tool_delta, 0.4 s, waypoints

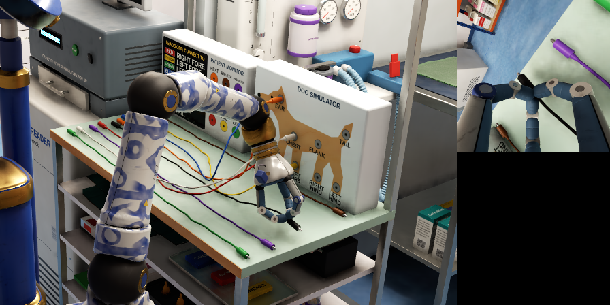R 172 804 1474, 36 86 -37, -60 51 61, 2, tips 0 -8 129, 9 3 132, -9 2 132. Base. Camera 842, 2 40 92, 100 -5 0

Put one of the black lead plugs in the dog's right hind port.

R483483472504481476498t500500501i494499496m507499496 B500500500
